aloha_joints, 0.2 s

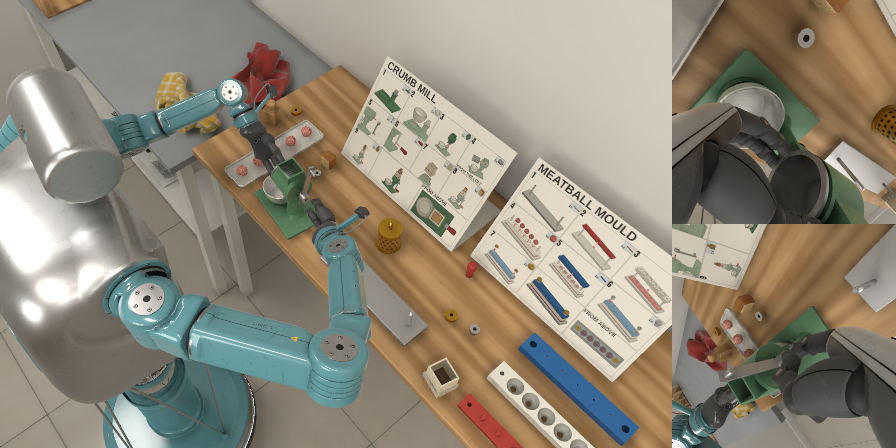R joints 97 62 -115 113 153 -20 79, 457 -105 1082, 6 99 14, 33 12 -94, 0, tips 32 78 94, 29 110 121, 5 40 64. L joints 44 20 -29 80 83 -87 111, 504 44 1001, -12 -99 -1, -3 -1 100, 61, tips 15 -9 124, 24 -85 125, 6 -85 125. Torso joints 359. Base. Camera -13 -752 2150, 37 42 -83, 76 -65 1
[0.768, 0.354, -0.502, 1.390, 1.455, -1.511, 1.944, 0.63, 0.015, -0.009, 0.124, 0.024, -0.085, 0.125, 0.006, -0.085, 0.125, 1.693, 1.084, -2.002, 1.973, 2.662, -0.353, 1.379, 0.00, 0.032, 0.078, 0.094, 0.029, 0.110, 0.121, 0.005, 0.040, 0.064, 0.359, 0.000, 0.000, 0.000]

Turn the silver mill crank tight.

[0.772, 0.356, -0.501, 1.399, 1.456, -1.515, 1.954, 0.48, 0.016, -0.026, 0.123, 0.023, -0.077, 0.125, 0.006, -0.077, 0.124, 1.683, 1.103, -1.932, 1.962, 2.689, -0.482, 1.519, 0.00, 0.033, 0.078, 0.095, 0.029, 0.110, 0.121, 0.005, 0.040, 0.064, 0.356, 0.000, 0.000, 0.000]
